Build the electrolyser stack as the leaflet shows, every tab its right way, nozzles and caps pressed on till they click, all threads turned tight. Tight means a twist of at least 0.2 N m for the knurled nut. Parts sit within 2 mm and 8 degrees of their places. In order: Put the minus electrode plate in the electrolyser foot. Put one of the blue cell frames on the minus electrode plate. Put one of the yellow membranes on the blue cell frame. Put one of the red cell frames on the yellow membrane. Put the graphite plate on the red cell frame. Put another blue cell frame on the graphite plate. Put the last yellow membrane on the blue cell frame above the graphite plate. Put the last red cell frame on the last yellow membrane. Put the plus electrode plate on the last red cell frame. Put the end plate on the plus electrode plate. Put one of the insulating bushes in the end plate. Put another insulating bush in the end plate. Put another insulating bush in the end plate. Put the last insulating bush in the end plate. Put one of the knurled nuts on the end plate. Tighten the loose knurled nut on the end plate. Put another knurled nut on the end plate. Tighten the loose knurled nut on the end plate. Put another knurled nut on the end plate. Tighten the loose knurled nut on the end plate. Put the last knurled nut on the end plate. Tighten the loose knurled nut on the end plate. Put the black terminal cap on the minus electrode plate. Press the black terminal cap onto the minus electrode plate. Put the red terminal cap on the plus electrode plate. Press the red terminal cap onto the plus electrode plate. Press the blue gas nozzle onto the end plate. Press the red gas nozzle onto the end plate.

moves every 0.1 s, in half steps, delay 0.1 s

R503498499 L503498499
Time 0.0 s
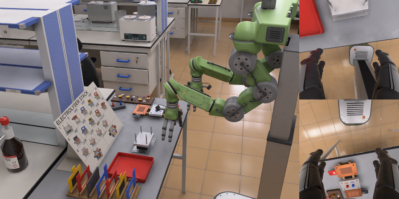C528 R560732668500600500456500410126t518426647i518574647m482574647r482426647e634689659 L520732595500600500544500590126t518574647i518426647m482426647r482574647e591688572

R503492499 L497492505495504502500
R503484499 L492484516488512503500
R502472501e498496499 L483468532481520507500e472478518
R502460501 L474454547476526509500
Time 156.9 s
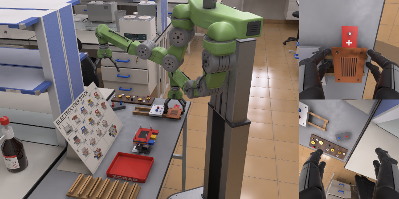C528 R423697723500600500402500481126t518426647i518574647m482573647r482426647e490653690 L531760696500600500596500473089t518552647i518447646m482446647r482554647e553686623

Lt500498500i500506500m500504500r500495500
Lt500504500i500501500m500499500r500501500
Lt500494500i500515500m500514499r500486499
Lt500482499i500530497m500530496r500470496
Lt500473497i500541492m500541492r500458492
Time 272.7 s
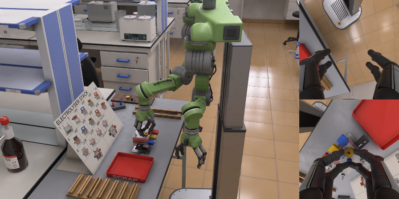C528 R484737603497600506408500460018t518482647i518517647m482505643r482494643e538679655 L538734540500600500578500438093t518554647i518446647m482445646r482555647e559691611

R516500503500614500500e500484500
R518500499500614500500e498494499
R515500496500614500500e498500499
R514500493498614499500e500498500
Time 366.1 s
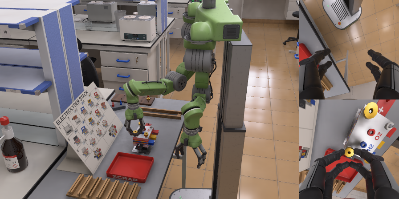C528 R471736599501600493600500508019t518483647i518518647m482506643r482494644e529687652 L537734540500600500578500438093t518554647i518446647m482445646r482555647e559687612

R488498508499614502500t500511496i503482493m500495498r500505497
R489498510500614500500t500512496i503481493m500494498r500506497e500494500
R490498511498612499500t500512495i503480492m500493497r500507497e500496500
R493498515500612500500i503480492
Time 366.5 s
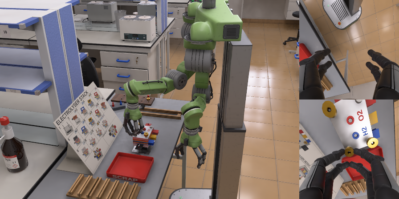C528 R468736600495600495573500431019t518483647i518518647m482507643r482494643e529685653 L537734540500600500578500438093t518554647i518446647m482445646r482555647e559687612

R497498516500614500500i503480492
R500498515500614500500i503481492r500506497
R501498516498614499500i503481492
R506498516498614499500i503481492
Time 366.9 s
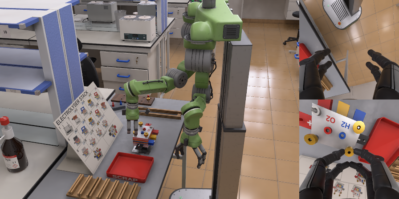C528 R467736603493600500498499400019t518483647i518518647m482506643r482494643e530683653 L537734540500600500578500438093t518554647i518446647m482445646r482555647e559687612

R509498515500614500500i503480492r500507497
R510498511500612500500t500513495i503480492
R513498510500612500500i503480492m500493497
R514498509500614500500i503480492
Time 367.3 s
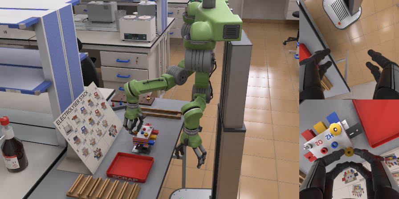C528 R469736606495600504425499434019t518483647i518517647m482506643r482494643e530678653 L537734540500600500578500438093t518554647i518446647m482445646r482555647e559687612

R515498505498614499500i503480492e500486500
R517498501498614499500i503481492
R516498499500614500500i503481493
R515498496500614500500i503481493
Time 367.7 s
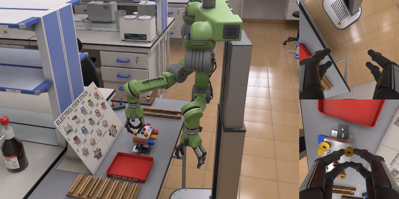C528 R472736607501600506403499522019t518483647i518517647m482506643r482494643e530673653 L537734540500600500578500438093t518554647i518446647m482445646r482555647e559687612

R514498493497614501500i503481493m500494497
R511498490497614501500i503481492r500506497
R510498489500614500500t500513495i503481492e496492498
R506498492500588500500i503482492e496502498
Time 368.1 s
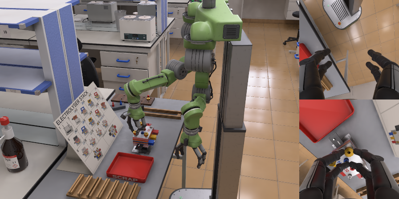C528 R475736605504600503443500582019t518483647i518517647m482506643r482494643e530670653 L537734540500600500578500438093t518554647i518446647m482445646r482555647e559687612

R503498495500544500500i503482493m500494498e500504500
Ri503482493
Ri503482492
Ri503482493
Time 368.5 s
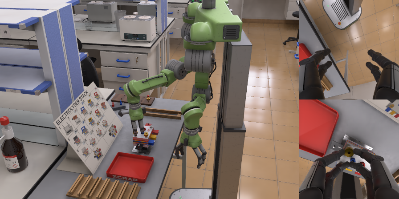C528 R475736604506600502479499598019t517483647i518517647m482506643r482494643e530670653 L537734540500600500578500438093t518554647i518446647m482445646r482555647e559688612

R501498503498496499500t500506498i501490497m500497499r500503499
R500498504498490499500t500501500i500499500m500500499r500501500
R498498504500482500500t500499500i500501500m500501500r500499500
R495500502500470500500t500499500i500502500m500502500r500498500
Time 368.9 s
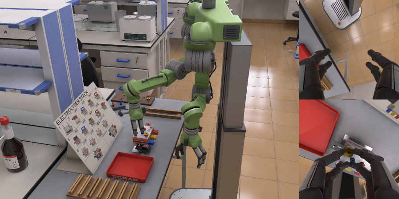C528 R475736604506600501476500597020t517482647i518518647m482507644r482494644e530670653 L537734540500600500578500438093t518554647i518446647m482445646r482555647e559688612

R492500503500446500500t500498499i500502499m500502500
R491500505500416500500i500503500m500503500r500497500
R493500506502396501500t500497500m500507501r500493501
R495500506502388501500t501499500i500501500m500509502r500490502
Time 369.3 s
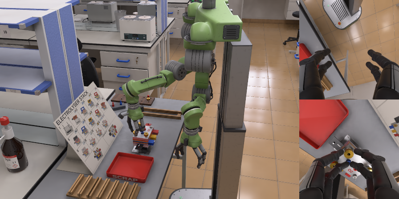C528 R473736605505600504433500574025t517479647i518521647m482510643r482491644e529672652 L537734540500600500578500438093t518554647i518446647m482445646r482555647e559688612

R495498506500388500500t501500500m500509502r500491502
R494498504500388500500m500506502r500493502
R495500502500388500500m500504502
R494500499500388500500
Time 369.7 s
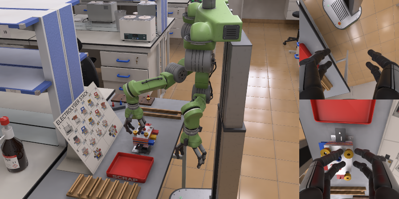C528 R471736605500600507401500511026t518479647i518521647m482518645r482482646e529675652 L537734540500600500578500438093t518554647i518446647m482445646r482555647e559688612

R492500498500388500500
R493498497502388501500r500499500
R495498496501388503500
R498498495500388500500
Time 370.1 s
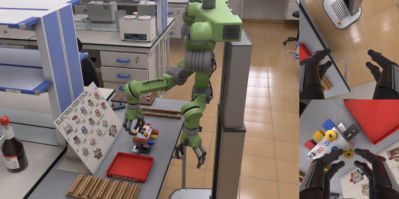C528 R469736605495600505425500434026t518479647i518521647m482521647r482480646e530679652 L537734540500600500578500438093t518554647i518446647m482445646r482555647e559688612

R499500493500388500500
R499498493500388500500
R503500495500388500500
R503500493500388500500
